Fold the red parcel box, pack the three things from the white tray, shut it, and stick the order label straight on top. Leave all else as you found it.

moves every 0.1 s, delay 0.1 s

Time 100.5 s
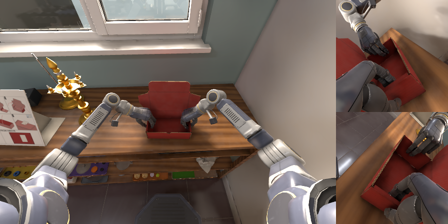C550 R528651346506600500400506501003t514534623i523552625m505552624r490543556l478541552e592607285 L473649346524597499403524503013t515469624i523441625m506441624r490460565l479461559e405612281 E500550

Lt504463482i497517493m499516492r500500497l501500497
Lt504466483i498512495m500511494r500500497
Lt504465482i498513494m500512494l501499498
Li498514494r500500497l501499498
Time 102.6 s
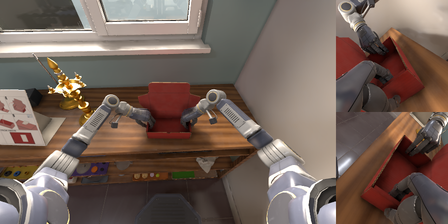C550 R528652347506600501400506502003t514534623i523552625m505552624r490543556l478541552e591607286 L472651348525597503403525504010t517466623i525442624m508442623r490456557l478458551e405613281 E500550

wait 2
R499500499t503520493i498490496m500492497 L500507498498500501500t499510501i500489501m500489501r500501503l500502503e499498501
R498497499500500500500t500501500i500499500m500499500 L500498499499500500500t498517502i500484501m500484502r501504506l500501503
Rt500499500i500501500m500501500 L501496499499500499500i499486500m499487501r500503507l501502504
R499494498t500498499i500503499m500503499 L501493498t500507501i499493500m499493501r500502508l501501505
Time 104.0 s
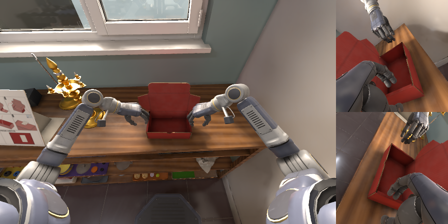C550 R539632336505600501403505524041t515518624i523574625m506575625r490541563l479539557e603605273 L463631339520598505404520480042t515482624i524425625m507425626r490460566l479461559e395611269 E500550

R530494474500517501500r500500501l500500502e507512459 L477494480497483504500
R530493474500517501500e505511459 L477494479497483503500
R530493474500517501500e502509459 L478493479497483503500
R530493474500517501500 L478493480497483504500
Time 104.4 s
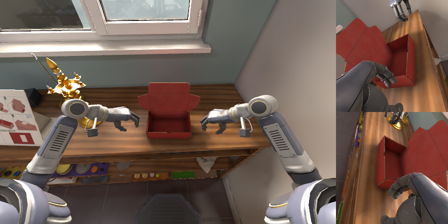C550 R552629325503600500413503549042t515518624i523575625m506575625r490541566l479539560e606611253 L452628330514599505412514454042t515482624i524425625m507425626r490460566l479461559e392614255 E500550

R530493474500517501500 L477493480497483504500
R530493474499517500500 L477493480497483504500
R530493474499517500500 L477493480497483504500
R530493474500516501500 L478494480497484504500
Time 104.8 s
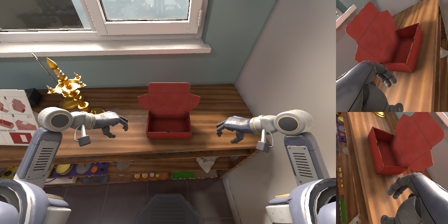C550 R565626313502600500429501570042t515518624i523575625m506575625r490541566l479539560e603615235 L442625322507600504427508432042t515482624i524425625m507425626r490460566l479461559e392615243 E500550

R530493474500516501500 L478493480497484504500
R528493476500516500500e474516484 L479493482497484503500
R517496485500510500500e477517498 L487496489498490502500
R505499495e491507503
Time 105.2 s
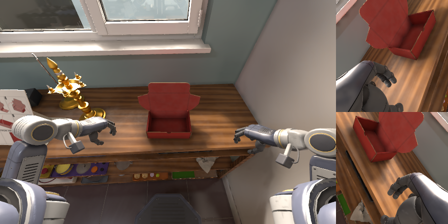C550 R579622302500600501451499587042t515518624i523575625m506575625r490541566l479539560e591622223 L431622313501600500448501414042t515482624i524425625m507425626r490460566l479461559e393616233 E500550

hold
L500500500
hold
L500500498
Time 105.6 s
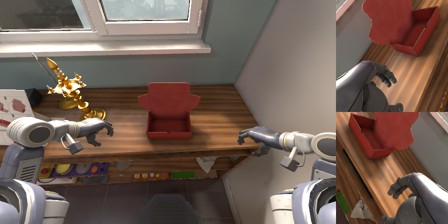C550 R580622301500600500451500587042t515518624i523575625m506575625r490541566l479539560e591622223 L431622313500600500449500414042t515482624i524425625m507425626r490460566l479461559e393615233 E500550

R500500498
R500500498
hold
hold
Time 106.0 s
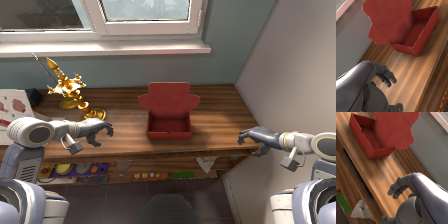C550 R580622301500600500451500587042t515518624i523575625m506575625r490541566l479539560e591623223 L431622313500600500449500414042t515482624i524425625m507425626r490460566l479461559e393615233 E500550

B500501500
B500504500
B500508500
B500513500
B500517500
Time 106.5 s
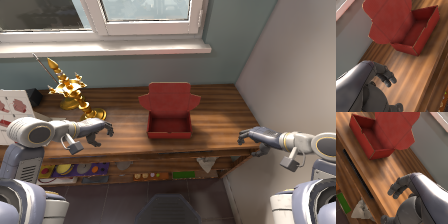C550 R580623301500600500451500587042t515518624i523575625m506575625r490541566l479539560e591623223 L430622313500600500449500414042t515482624i524425625m507425626r490460566l479461559e393615233 E500550

B501521501
B501525501
B501530501
B500534500
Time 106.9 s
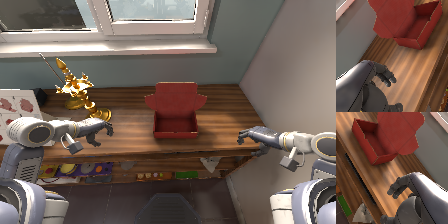C550 R580623301500600500451500587042t515518624i523575625m506575625r490541566l479539560e589623223 L430622313500600500449500414042t515482624i524425625m507425626r490460566l479461559e391615233 E500550

B500537500
B501540501
B501544501
B501548501
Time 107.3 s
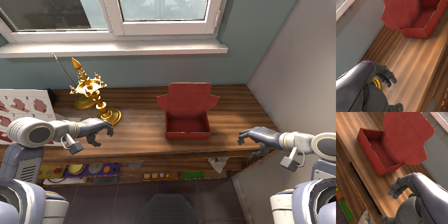C550 R580623301500600500451500587042t515518624i523575625m506575625r490541566l479539560e591623224 L430622313500600500449500414042t515482624i524425625m507425626r490460566l479461559e393616233 E500550

B501551501
B501554501
B501556501
B501559502
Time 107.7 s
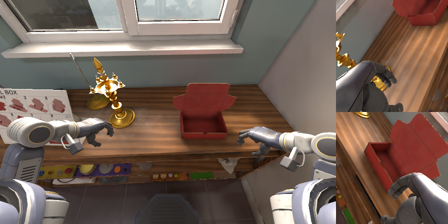C550 R580623301500600500451500587042t515518624i523575625m506575625r490541566l479539560e588623224 L431622313500600500449500414042t515482624i524425625m507425626r490460566l479461559e390615233 E500550

B501562502
B501564501
B501566501
B501568501
